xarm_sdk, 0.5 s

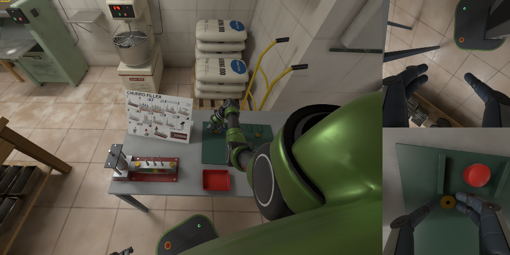R 551 -461 851, -2 -4 -100, -36 -93 5, 37, tips 0 -27 145, 12 26 147, -12 26 147. L 139 216 892, 27 -2 -96, -96 7 -27, 70, tips 0 44 145, 12 -43 147, -12 -43 147. Base. Head -28 54. Camera 96 -35 1731, 51 -27 -81, -47 -88 0
right.set_servo_cartesian([551.1, -461.1, 851.5, 177.2, 0.2, -21.0])
right.set_gripper_position(247)
right.move_thumb(0.0, -27.3, 145.5)
right.move_index(11.5, 26.4, 146.7)
right.move_middle(-11.5, 26.5, 146.7)
left.set_servo_cartesian([138.9, 215.6, 892.4, -164.2, 0.1, -94.4])
left.set_gripper_position(470)
left.move_thumb(0.0, 43.9, 145.3)
left.move_index(11.5, -42.9, 146.5)
left.move_middle(-11.5, -42.9, 146.5)
base.move(0.0, 0.0, 0.0)
head.move(-27.9, 54.4)

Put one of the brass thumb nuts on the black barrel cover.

right.set_servo_cartesian([550.7, -461.4, 848.1, 177.2, -0.1, -21.0])
right.set_gripper_position(184)
right.move_thumb(0.0, -22.3, 145.5)
right.move_index(11.5, 21.4, 146.7)
right.move_middle(-11.5, 21.5, 146.7)
left.set_servo_cartesian([138.8, 215.6, 892.4, -164.2, 0.0, -94.4])
left.set_gripper_position(474)
left.move_thumb(0.0, 43.7, 145.3)
left.move_index(11.5, -43.3, 146.5)
left.move_middle(-11.5, -43.3, 146.5)
